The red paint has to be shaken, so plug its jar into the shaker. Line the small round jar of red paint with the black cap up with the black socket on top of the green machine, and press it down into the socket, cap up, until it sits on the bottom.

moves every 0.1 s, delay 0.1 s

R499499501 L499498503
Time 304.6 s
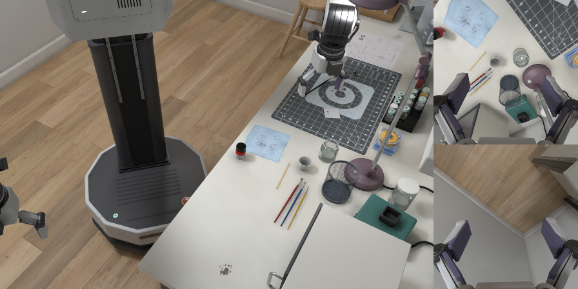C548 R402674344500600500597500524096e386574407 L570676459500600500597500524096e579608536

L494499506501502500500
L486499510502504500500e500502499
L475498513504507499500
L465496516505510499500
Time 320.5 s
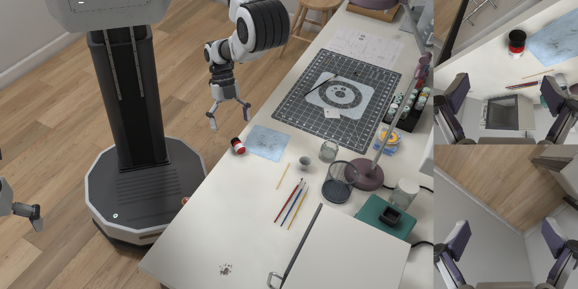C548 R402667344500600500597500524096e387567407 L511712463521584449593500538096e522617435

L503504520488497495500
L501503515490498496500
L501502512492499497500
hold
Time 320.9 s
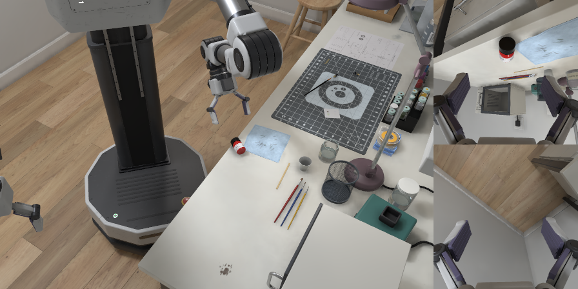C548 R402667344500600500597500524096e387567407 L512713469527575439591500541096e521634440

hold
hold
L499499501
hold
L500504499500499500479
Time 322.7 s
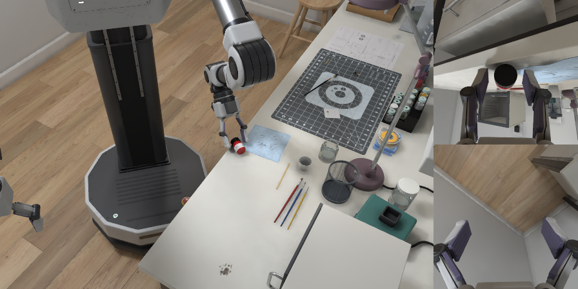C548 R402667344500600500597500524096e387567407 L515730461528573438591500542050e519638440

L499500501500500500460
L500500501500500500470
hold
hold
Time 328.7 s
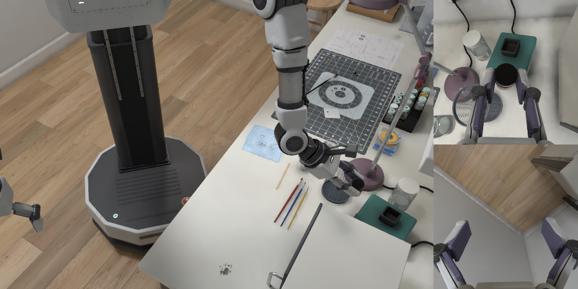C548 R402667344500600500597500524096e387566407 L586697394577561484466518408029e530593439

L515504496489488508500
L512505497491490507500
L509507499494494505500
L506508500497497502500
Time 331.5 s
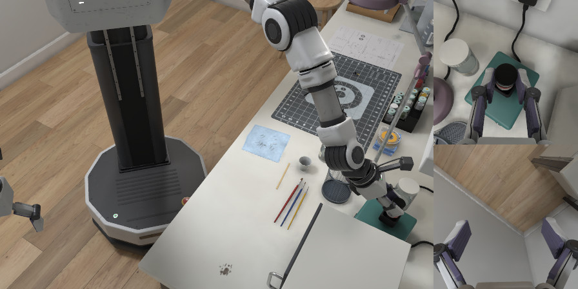C548 R402667344500600500597500524096e387566407 L610705386572568486481500402029e538614443

L497501502
L497503502
L498503502
L498503503
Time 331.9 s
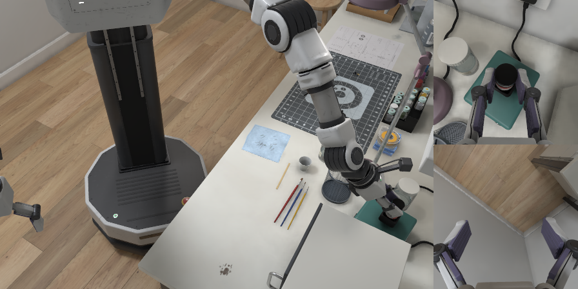C548 R402667344500600500597500524096e387566407 L610706386572568486481500402029e537616443

L498503503
L498503502
L498504502
L498504502
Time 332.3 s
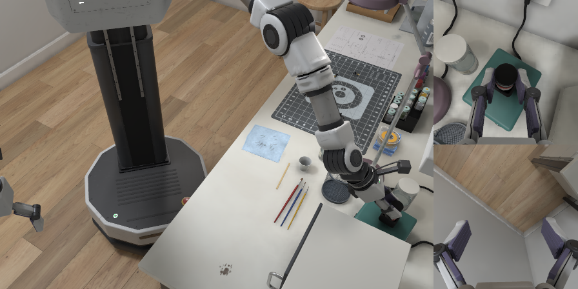C548 R402667344500600500597500524096e387566407 L610708386572568486481500402029e537619443

L498504503
L498503502
L498503503
L498503503
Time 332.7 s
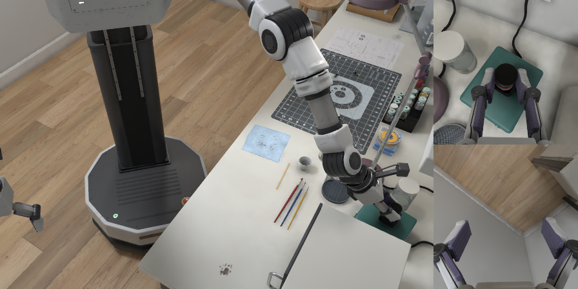C548 R402667344500600500597500524096e387566407 L610711386572568486481500402029e537622444

L498504503
L498505503
L499505503
L499500502500500500500
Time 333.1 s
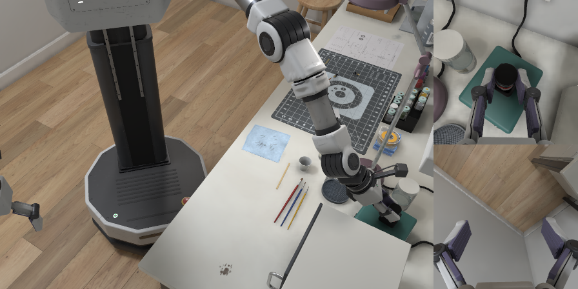C548 R402666344500600500597500524096e387567407 L609711386573567486481499402029e536624444

hold
L500500502
hold
hold
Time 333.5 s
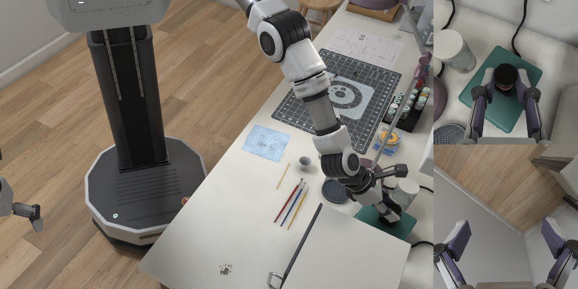C548 R402667344500600500597500524096e387567407 L609711386572568486481500402029e536623444

L499499502
hold
hold
hold
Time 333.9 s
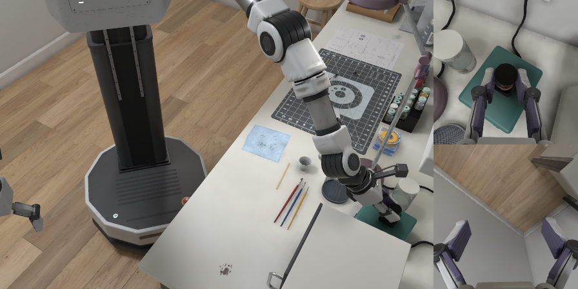C548 R402667344500600500597500524096e387567407 L610711386572567486481500402029e536623444

L498498502
hold
hold
hold
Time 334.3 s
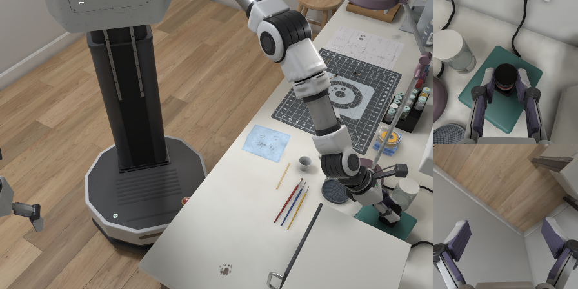C548 R402667344500600500597500524096e387567407 L609711386572567486481500402029e536622444

hold
hold
hold
hold
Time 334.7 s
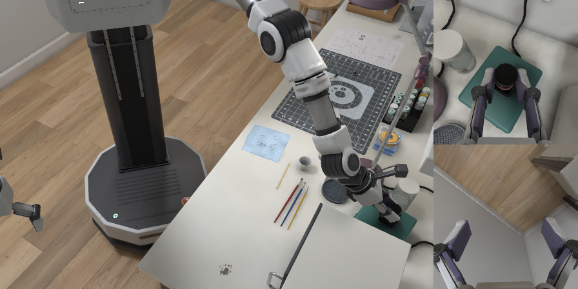C548 R402667344500600500597500524096e387567407 L609711386572567486481500402029e536622444

hold
L498498502500500500519
hold
L498498503
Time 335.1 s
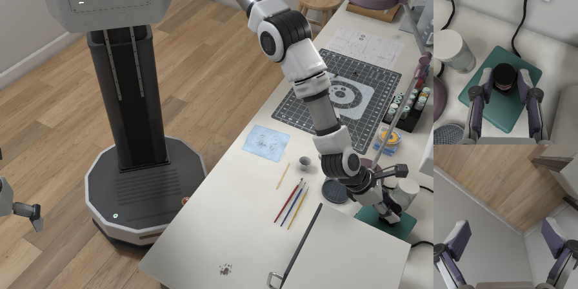C548 R402667344500600500597500524096e387567407 L609711385572568486481500402049e536622444

hold
L498494503500500500507
L497488503
L494478504500500500513
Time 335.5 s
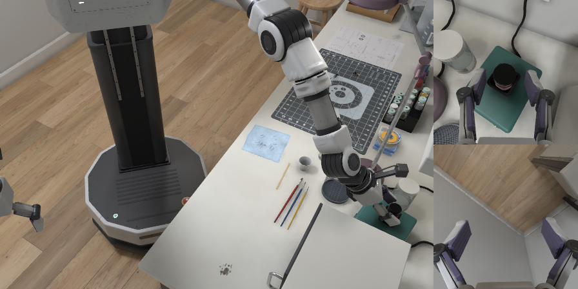C548 R402667344500600500597500524096e387566407 L609709386572568486481500402055e536620443

L488469505
L481463506500500500516
L476462507
L475467508500500500516
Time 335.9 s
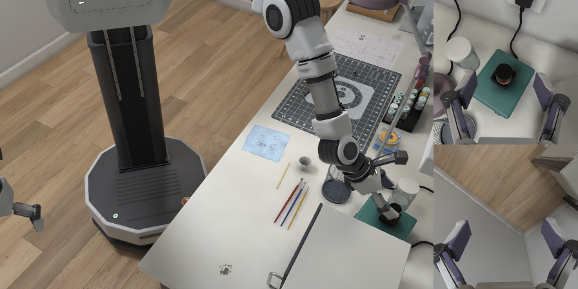C548 R402667344500600500597500524096e387566407 L603696387572568485481499402082e537601442

L479475507
L486483505
L493491503
hold
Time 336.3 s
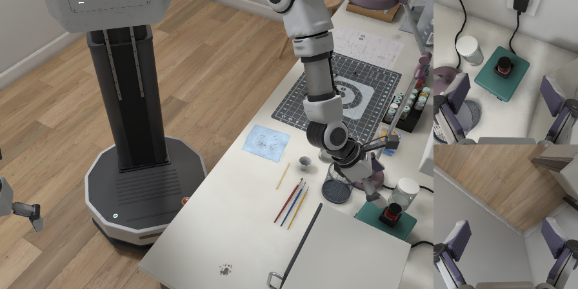C548 R402667344500600500597500524096e387567407 L597689388572568485481499402096e536591442

hold
hold
hold
hold
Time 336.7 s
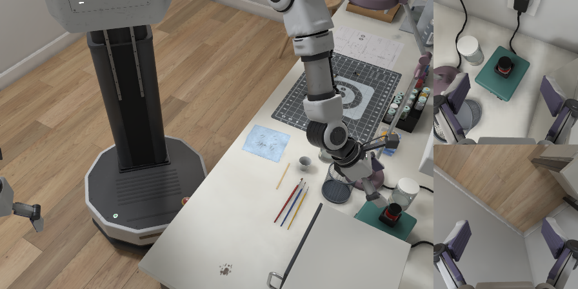C548 R402667344500600500597500524096e387566407 L597689388572568485481499402096e536591442

hold
hold
hold
hold
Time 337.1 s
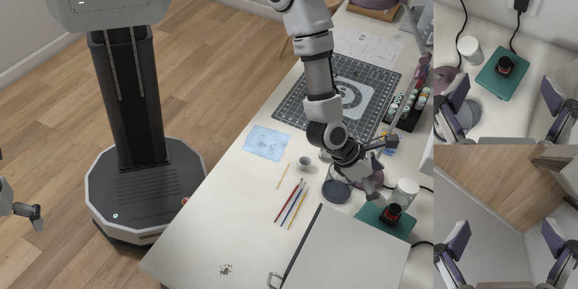C548 R402667344500600500597500524096e387566407 L597689388572568486481499402096e536591442

hold
hold
hold
hold
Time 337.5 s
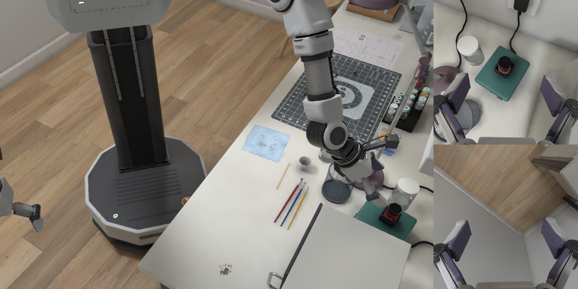C548 R402667344500600500597500524096e387566407 L597689388572568486481499402096e536591442

done
